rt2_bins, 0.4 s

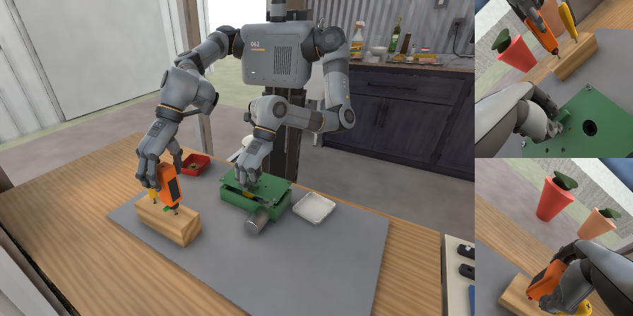R 783 -48 203, -1 1 -100, 99 -17 -1, 55, tips 17 11 123, 27 82 125, 6 82 124, -13 40 66. L 612 99 106, -7 3 -100, -96 26 8, 6, tips 18 -37 124, 25 -60 124, 6 -58 124, -13 -38 60. Camera 1143 325 548, -76 -38 -53, -42 91 -4

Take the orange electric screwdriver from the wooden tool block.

0 128 128 128 128 128 128 140 128 132 128 128 124 128 128 124 128 128 128 128 128 129 126 128 128 130 255 128 128 128 128 128 128 128 128 128 128 128 128
